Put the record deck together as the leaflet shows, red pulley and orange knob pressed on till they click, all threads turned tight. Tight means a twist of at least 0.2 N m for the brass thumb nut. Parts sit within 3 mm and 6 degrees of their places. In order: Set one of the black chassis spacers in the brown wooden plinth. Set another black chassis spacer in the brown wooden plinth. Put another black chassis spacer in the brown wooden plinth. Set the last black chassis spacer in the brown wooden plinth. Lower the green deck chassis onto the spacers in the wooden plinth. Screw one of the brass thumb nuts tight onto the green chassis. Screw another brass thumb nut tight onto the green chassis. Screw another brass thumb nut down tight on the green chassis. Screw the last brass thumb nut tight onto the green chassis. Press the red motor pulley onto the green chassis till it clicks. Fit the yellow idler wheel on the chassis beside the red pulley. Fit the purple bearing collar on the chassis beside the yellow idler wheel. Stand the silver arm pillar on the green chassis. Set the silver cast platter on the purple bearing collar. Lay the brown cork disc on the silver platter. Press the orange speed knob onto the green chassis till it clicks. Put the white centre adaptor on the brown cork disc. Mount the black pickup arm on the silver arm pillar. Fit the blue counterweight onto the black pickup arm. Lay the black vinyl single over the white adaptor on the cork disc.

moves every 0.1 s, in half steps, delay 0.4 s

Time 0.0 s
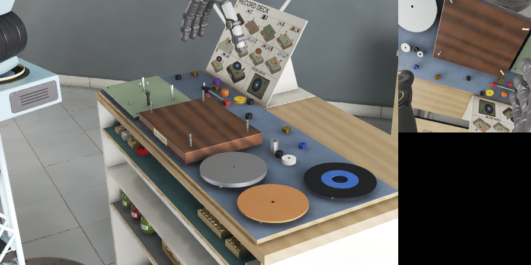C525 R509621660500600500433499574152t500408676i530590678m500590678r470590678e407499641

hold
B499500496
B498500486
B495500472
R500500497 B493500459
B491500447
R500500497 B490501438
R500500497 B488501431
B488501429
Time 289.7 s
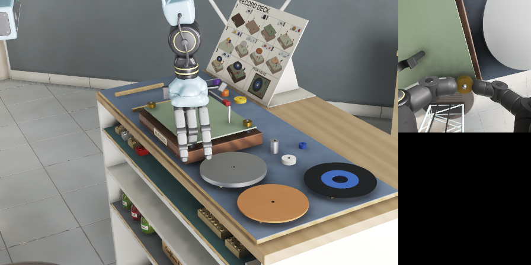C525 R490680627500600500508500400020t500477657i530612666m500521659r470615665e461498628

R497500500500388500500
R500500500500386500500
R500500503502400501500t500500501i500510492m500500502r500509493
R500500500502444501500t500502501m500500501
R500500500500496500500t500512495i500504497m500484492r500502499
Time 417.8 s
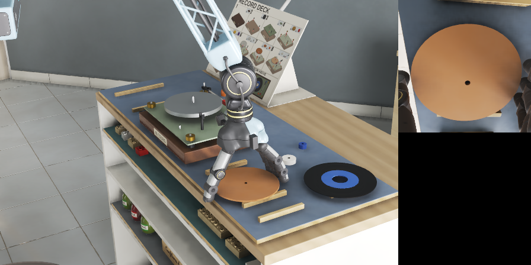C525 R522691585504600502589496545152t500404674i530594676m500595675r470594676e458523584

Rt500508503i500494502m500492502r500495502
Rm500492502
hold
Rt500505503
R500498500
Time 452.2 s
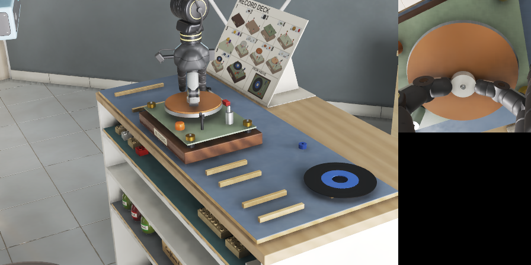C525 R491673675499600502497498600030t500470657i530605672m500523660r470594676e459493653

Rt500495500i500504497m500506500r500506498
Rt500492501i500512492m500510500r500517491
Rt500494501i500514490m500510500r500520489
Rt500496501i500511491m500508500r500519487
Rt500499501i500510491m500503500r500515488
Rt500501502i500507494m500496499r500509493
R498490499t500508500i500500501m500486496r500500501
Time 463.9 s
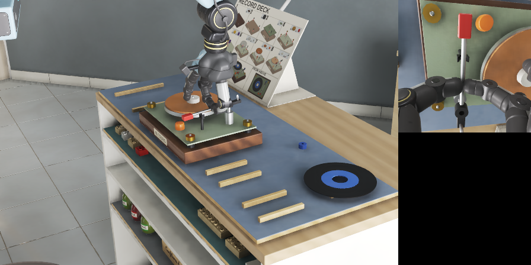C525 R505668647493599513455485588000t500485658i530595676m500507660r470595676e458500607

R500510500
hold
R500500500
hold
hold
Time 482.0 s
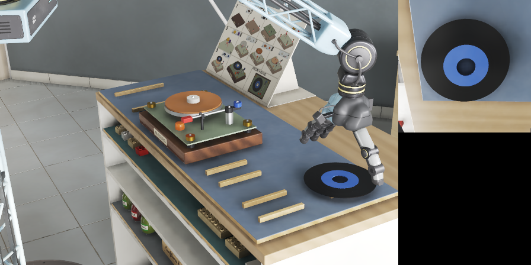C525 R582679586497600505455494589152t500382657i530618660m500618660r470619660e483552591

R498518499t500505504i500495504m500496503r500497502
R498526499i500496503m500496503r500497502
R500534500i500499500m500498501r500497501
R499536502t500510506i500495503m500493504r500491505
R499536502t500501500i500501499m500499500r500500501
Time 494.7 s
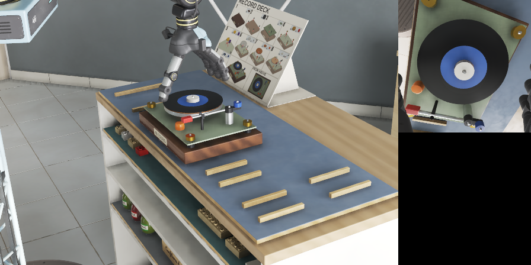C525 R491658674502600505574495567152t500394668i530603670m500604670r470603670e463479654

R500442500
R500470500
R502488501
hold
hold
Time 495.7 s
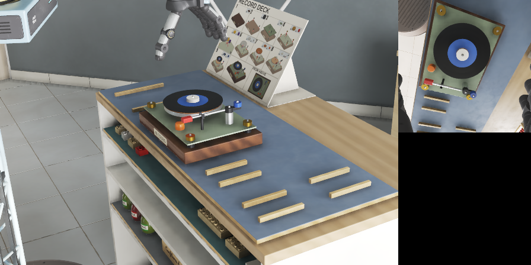C525 R491630674502600505574495567152t500394668i530603670m500604670r470603670e442458643

hold
hold
hold
hold
hold
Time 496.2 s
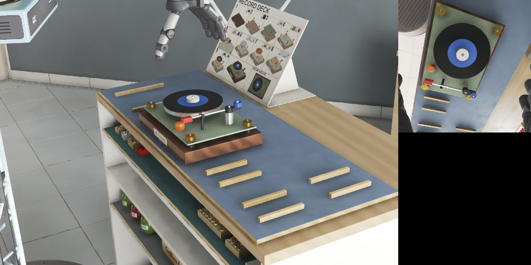C525 R491630674502600505574495567152t500394668i530603670m500604670r470603670e442458643

done
